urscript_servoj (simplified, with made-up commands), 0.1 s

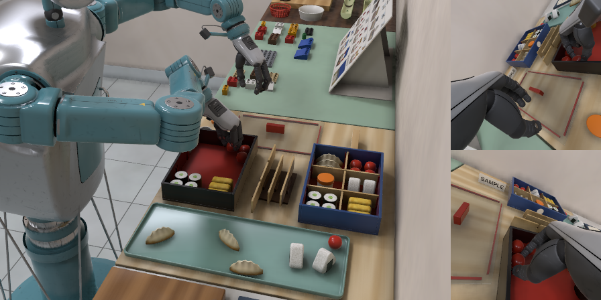R joints 94 -6 -96 94 48 -107 140, 483 76 837, 12 17 -98, 79 -62 -1, 10, tips 16 29 125, 16 64 126, 7 44 68. L joints 97 68 -81 112 87 -57 5, 529 259 911, 0 0 -100, -77 64 0, 40, tips 15 -20 124, 21 -74 125, 4 -74 125. Torso joints 202. Base. Camera 550 -1079 1590, -6 83 -55, 100 6 -1
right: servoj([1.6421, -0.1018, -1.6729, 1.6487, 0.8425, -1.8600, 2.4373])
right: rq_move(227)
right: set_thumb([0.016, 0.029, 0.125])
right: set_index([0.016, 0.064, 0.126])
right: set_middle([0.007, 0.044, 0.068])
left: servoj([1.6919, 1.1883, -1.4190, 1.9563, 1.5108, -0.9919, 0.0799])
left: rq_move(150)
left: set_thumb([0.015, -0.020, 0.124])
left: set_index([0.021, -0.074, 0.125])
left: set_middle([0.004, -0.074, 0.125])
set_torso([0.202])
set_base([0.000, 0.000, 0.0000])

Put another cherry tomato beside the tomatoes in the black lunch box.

right: servoj([1.6357, -0.1018, -1.6788, 1.6460, 0.8364, -1.8547, 2.4396])
right: rq_move(236)
right: set_thumb([0.017, 0.030, 0.125])
right: set_index([0.016, 0.063, 0.126])
left: rq_move(149)
left: set_thumb([0.015, -0.019, 0.124])
set_base([0.000, 0.000, -0.0001])
